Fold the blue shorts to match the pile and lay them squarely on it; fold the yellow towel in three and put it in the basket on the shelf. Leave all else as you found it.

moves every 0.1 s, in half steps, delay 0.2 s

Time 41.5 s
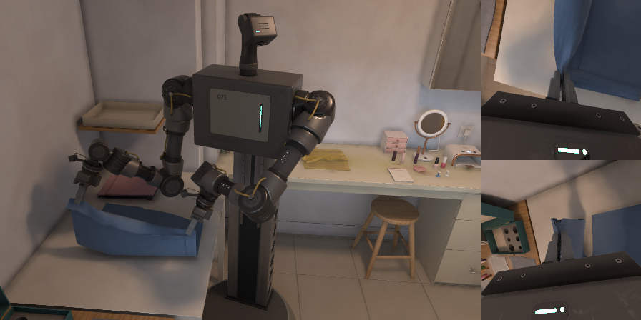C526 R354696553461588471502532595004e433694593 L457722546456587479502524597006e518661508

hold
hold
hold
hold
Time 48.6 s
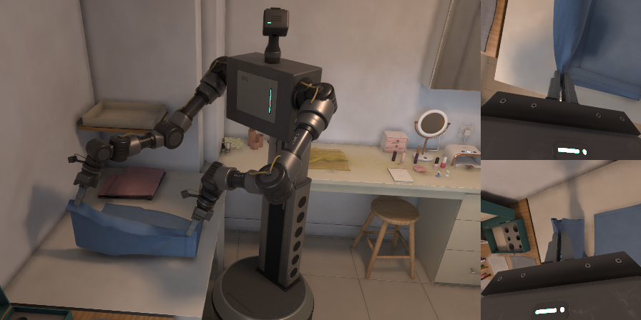C526 R355696551461588471501532595004e429655624 L457722545456587479501524597006e531646514

R498494544500502504500 L497490528488504501500
R497496558498502506500 L496490536488502501500
R499500560498502506500 L498492538490500502500
R501504562498502506500 L500496538492500502500
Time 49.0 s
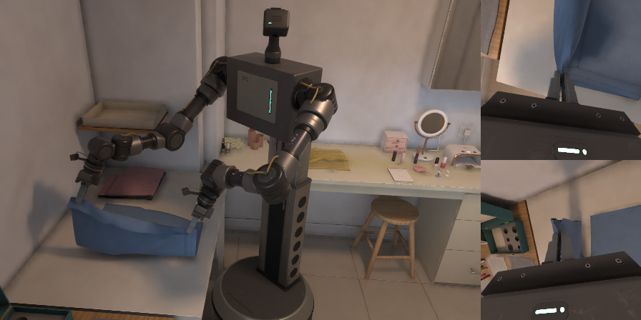C526 R355695558459587471501532595004e430661629 L457721549455586475503529596006e528647518

R501508564498504508500 L502498540492502504500
R501512566498504510500 L502502542490502503500
R501516570498504510500 L502504546490502503500e468522546
R500518572498504508500 L502504548490500503500e467524550
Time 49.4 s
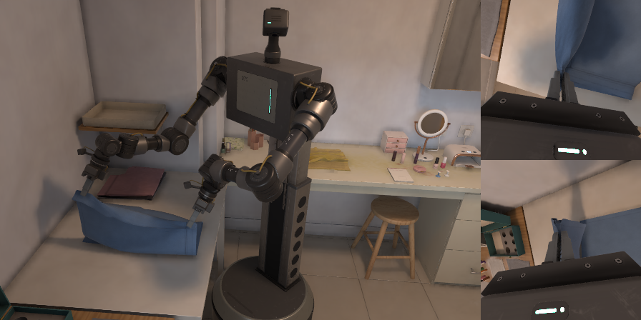C526 R355697570454584471501534594004e433671640 L457720558452583471503535594006e523651524

R499522570498504508500 L502508546490500502500
R499524564498502508500 L502510542490500502500
R501526556498502508500 L502512538492502504500
R502526550498504508500 L500512534492502504500e516554549
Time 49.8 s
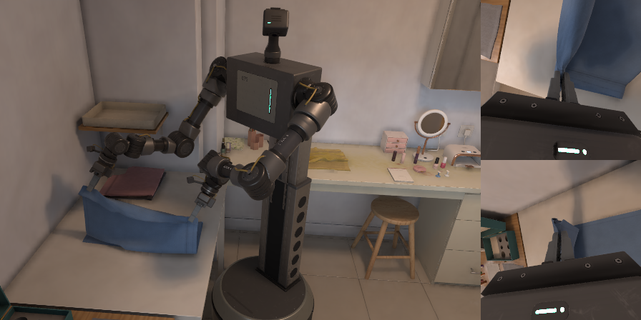C526 R355701585449581470501535594004e438679651 L457722567451580465503541591006e517656535

R500526546500504508500 L501514530492500502500e530562548
R500524540500502508500 L503514526494500502500e526546537
R498518532498502506500 L503508520494500504500
R501514518 L502506510
